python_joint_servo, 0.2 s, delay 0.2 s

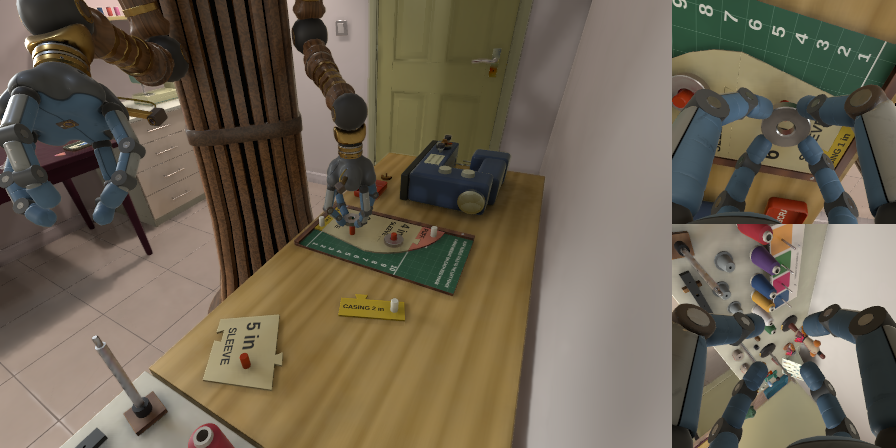R joints 42 -16 -39 122 0 -63 0, 642 -188 375, 74 7 -67, 67 -18 72, 60, tips 0 -40 179, 39 0 179, 0 39 179, -39 0 179. L joints 1 -27 0 104 0 -77 105, 310 246 72, 0 0 -100, 28 -96 0, 45, tips 0 31 178, 29 0 178, 0 -33 178, -35 0 178. Torso joints 686. Base. Camera 1058 36 557, -82 18 -55, 24 97 -5
right.servo_j([0.742, -0.273, -0.689, 2.131, 0.002, -1.093, 0.008])
right.gripper.move(0.060)
right.move_thumb(0.000, -0.040, 0.179)
right.move_index(0.039, 0.000, 0.179)
right.move_middle(0.000, 0.039, 0.179)
right.move_ring(-0.039, 0.000, 0.179)
left.servo_j([0.023, -0.470, -0.001, 1.818, -0.001, -1.345, 1.830])
left.gripper.move(0.045)
left.move_thumb(0.000, 0.031, 0.178)
left.move_index(0.029, 0.000, 0.178)
left.move_middle(0.000, -0.033, 0.178)
left.move_ring(-0.035, 0.000, 0.178)
torso.move(0.686)
base.move(0.000, 0.000, 0.000)

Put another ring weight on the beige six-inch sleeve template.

right.servo_j([0.741, -0.274, -0.688, 2.131, 0.002, -1.092, 0.007])
right.move_index(0.040, 0.000, 0.178)
right.move_middle(0.000, 0.040, 0.178)
right.move_ring(-0.040, 0.000, 0.178)
left.servo_j([0.024, -0.468, 0.003, 1.810, 0.003, -1.341, 1.824])
left.gripper.move(0.030)
left.move_thumb(0.000, 0.017, 0.171)
left.move_index(0.008, -0.001, 0.167)
left.move_middle(0.000, -0.011, 0.168)
left.move_ring(-0.013, 0.002, 0.168)
